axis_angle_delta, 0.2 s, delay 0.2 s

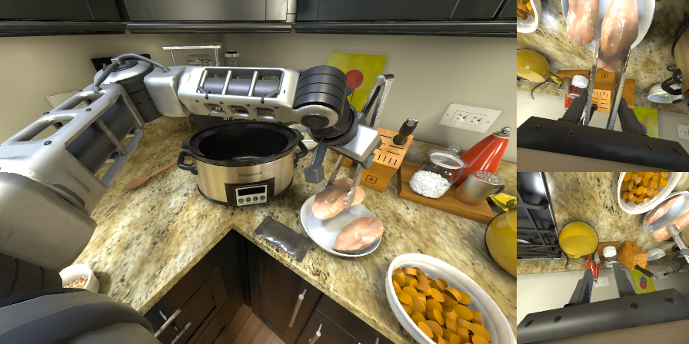R 390 -340 285, 68 19 -71, -27 96 0, 36. L 507 18 215, 64 -33 -69, 45 89 -1, 53. Base. Head 28 38. Camera 116 40 435, 70 37 -62, 47 -88 0

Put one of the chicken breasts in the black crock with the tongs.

right position: 0.0 0.0 0.0
left position: -0.1 0.1 0.7; rotation: -0.25 -0.97 -0.05 0.3; gripper: 4.4
base: 0.0 0.0 0.0
